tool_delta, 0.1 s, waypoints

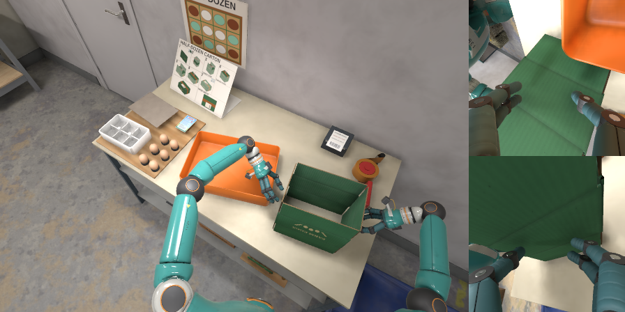R 466 969 352, -80 59 5, 42 50 76, 69, tips 0 -43 145, 12 45 146, -12 40 146. L 169 964 478, 55 55 -64, 43 47 77, 78, tips 0 48 146, 12 -47 147, -12 -48 147. Base. Camera 1117, 0 83 56, 100 1 0

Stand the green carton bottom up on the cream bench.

R517489480490497492491t500505500i500494500m500495500 L477478464490511526541t500524500i500476500m500478500 B500500500
